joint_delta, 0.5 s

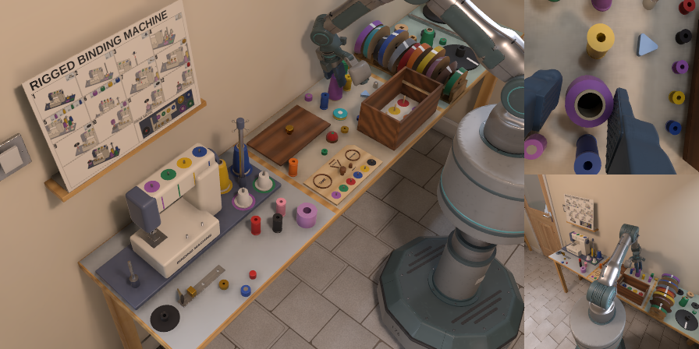R joints -23 55 85 -22 53 -58, 599 163 81, -4 -35 -93, -99 -11 9, 47. Torso joints 188. Base. Camera -609 1232 1341, 57 -36 -74, -53 -85 0

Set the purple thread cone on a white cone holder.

R500501500500501500484 B500500500
